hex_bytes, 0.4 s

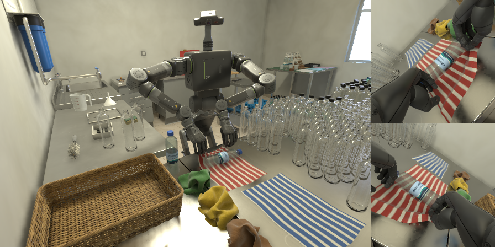R 64 541 929, 12 99 6, 52 -1 -85, 0, tips 17 51 119, 21 57 125, 4 56 124, -13 53 121, -28 55 110. L 210 552 1012, 0 100 -3, -25 3 97, 17, tips 15 -30 124, 21 -62 125, 4 -63 125, -12 -62 121, -28 -64 109. Base. Camera 604, -2 38 93, 100 4 0

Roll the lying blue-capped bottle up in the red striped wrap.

800800800800800800FFF8008008008008008008008008008008008008008008007776F66E2835881859A037FE8528008017A17FF8007AE8008007808007FF78B801800800800
